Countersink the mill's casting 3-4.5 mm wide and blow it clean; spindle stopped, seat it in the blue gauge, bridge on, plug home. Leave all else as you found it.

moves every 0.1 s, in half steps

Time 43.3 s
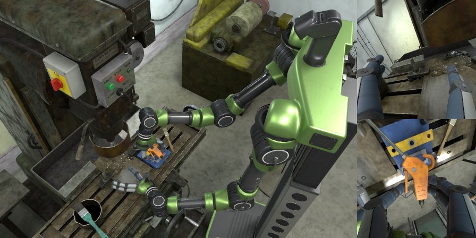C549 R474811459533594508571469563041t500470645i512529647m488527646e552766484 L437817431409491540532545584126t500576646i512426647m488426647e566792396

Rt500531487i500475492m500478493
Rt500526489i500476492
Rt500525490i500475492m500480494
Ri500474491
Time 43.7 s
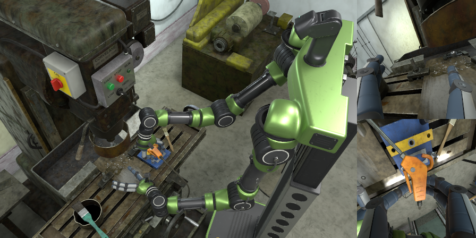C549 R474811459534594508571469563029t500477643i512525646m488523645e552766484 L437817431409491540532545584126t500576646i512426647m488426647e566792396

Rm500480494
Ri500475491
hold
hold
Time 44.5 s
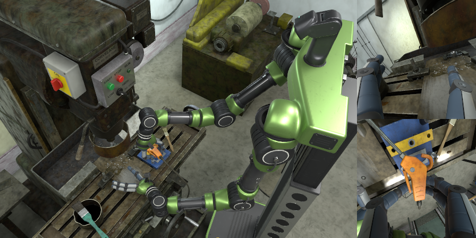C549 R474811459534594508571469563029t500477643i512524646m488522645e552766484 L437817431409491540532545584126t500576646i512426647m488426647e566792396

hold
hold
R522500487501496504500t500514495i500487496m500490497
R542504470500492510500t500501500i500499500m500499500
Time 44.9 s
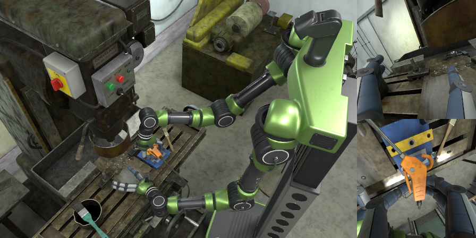C549 R475811458533594508571469564029t500477643i512524646m488522645e552766484 L437817431409491540532545584126t500576646i512426647m488426647e566792396

R572508447502486516500t500499500i500501500m500501500
R593512429503480520500t500498500i500502500m500502500
R607512420503478524500
R608516418505476523500
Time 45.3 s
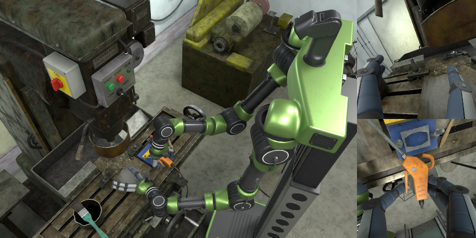C549 R488813447521597513567476570042t500469644i512530647m488528646e567777481 L437817431409491540532545584126t500576646i512426647m488426647e566792396

R600528426503478524500t500499501i500499500m500499500
R584542438503478520500t500503500i500496499m500497499
R557562460502484516500t500506500i500494499m500495499
R528572481503488512500t500507499i500495499
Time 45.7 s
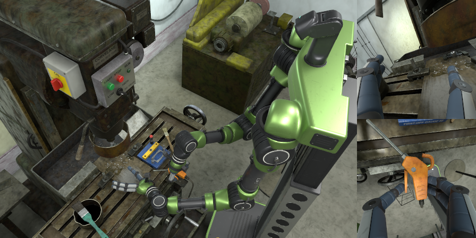C549 R503820435506598517560483578043t500469645i512529647m488528646e583785480 L437817431409491540532545584126t500576646i512426647m488426647e566792396

R509568496
R504556501501496504500i500495499
R502542502
R504534501
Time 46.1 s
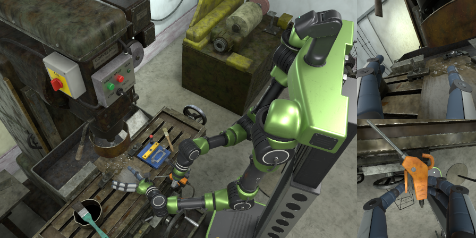C549 R504831434502598518558484580042t500469645i512529647m488527646e587786482 L437818431409491540532545584126t500576646i512426647m488426647e566792396

R504524501
R502518502
hold
hold
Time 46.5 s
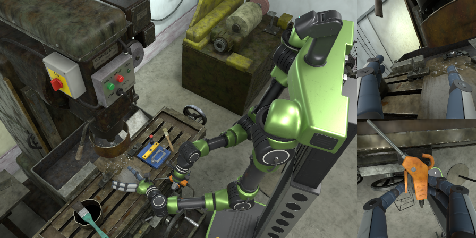C549 R504835434502598518558484580042t500469645i512529647m488527646e587787482 L437817431409491540532545584126t500576646i512426647m488426647e566792396

hold
hold
hold
Rt500505499i500496499m500497500 L492498510
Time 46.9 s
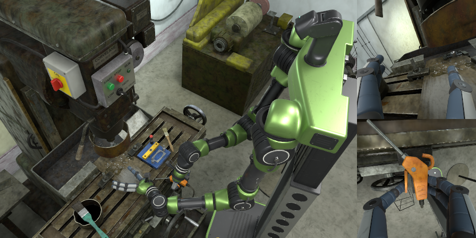C549 R504835434502598518558484580042t500469645i512529647m488527646e587787482 L437817431409491540532545584126t500576646i512426647m488426647e566792396

Rt500502500i500499500m500499500 L478496521498500498500
R502496500t500499500i500501500m500501500 L461496538495500497500
R502492502t500498500i500502500m500502500 L450496549495500497500
R502478502t500497500i500503500m500503500 L445496556495500495500
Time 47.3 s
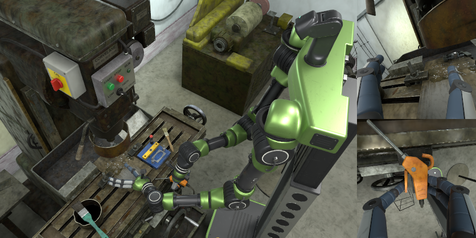C549 R504835434502598518558484580044t500468645i512530647m488528646e587787482 L432817435409492540533546583126t500576646i512426647m488426647e560792397

R505462505t500497500i500503500m500503500 L443494556495500495500
R515442519t500498500i500503500m500503500 L443494556493500495500
R523430538500494502500t500499500m500503500 L445494556493500495500
R513432555507476511500 L453494556
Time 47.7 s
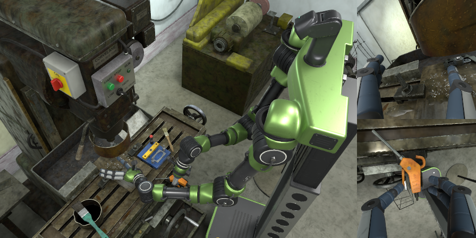C549 R505828436502598518558484580050t500465645i512533647m488531646e588787483 L422817445409496540534547581126t500576646i512426647m488426647e549789399

R492442563515454521500m500502500 L464496558
R471450560523438528500 L476498557
R459456553528432531500 L482500554
R449456545528430533500 L482500547
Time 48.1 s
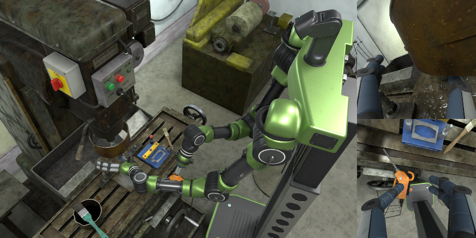C549 R501817448480594526531481593051t500465645i512534647m488533646e591789486 L415817456408498540534548581126t500576646i512426647m488426647e542786403

R445456537530432534500 L481500541
R444452531531432536500 L482506531
R442448524533432536500 L488512521
R440444518535432535500 L494514512
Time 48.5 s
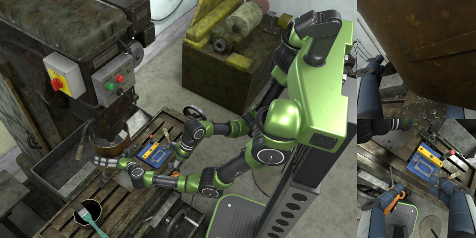C549 R490809454449582528496466594051t500465645i512534647m488533646e591789488 L411818462409498540534548581126t500576646i512426647m488426647e536784406

R439442512536434533500 L501512504
R442440505538436532500 L510508498
R442440499540436532500 L516506490498500498500t500501499
R443442493542436531500 L524504486t500502498
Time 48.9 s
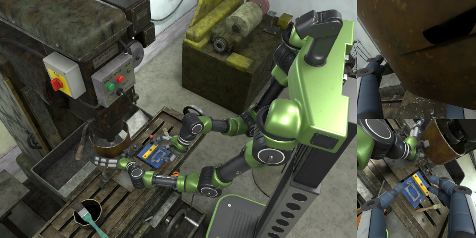C549 R479798455425564519470442576051t500465645i512534647m488533646e588788487 L412819462409497540534548581126t500573647i512426647m488426647e536783406

R446444490544436529500 L529504483
R449446485545436527500 L532504480t500504497
R453450482547436526500 L534502478t500505497
R454454480549436524500 L534502478t500506498
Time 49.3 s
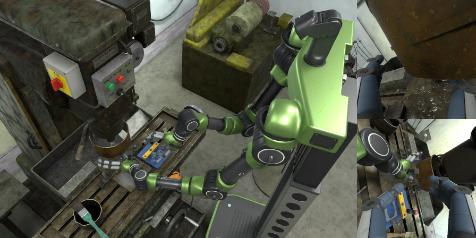C549 R470789453413549504459422547051t500465645i512534647m488533646e583786486 L415819459408498540534548581126t500572646i512426647m488426647e542786404

R458458477548438522500 L534502480t500506498
R462464476550438519500 L530504481
R463470474551438517500 L524504480t500505498
R467478475553438515500 L520504479
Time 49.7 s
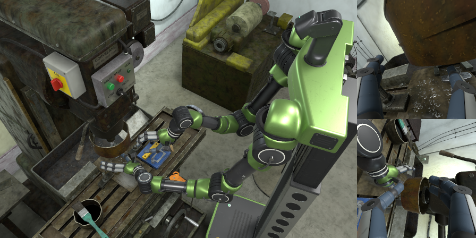C549 R461781448410539480461408499051t500465645i512534647m488533646e577783484 L420819455408498540534548581126t500575645i512426647m488426647e547788402

R471484474554438512500 L517504478
R476494477555438508500 L517506476
R479500478555438506500 L518506473
R479506482554440504500 L528506471
